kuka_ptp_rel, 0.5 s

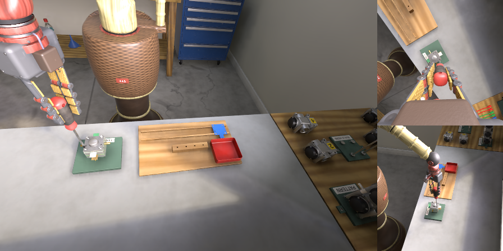R joints 5 15 25 87 0 51 -72, 633 -51 257, 3 0 -100, 92 -39 3, 31. Torso joints 263. Camera 952 172 601, -61 17 -77, 12 98 13

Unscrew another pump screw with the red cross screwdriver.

PTP_REL {A1 -0.78, A2 1.20, A3 -0.27, A4 -1.52, A5 -2.21, A6 1.82, A7 66.02}
GRIP(21.6)
